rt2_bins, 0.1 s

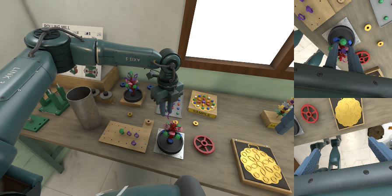R 377 -299 286, 0 0 -100, 0 -100 0, 110. L 470 45 166, -6 -7 -100, 70 -71 1, 22. Base. Head 16 41. Camera 110 23 547, 72 20 -66, 27 -96 0

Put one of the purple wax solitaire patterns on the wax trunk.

0 128 128 128 128 128 128 0 126 126 125 128 128 129 206 128 128 128 128 128
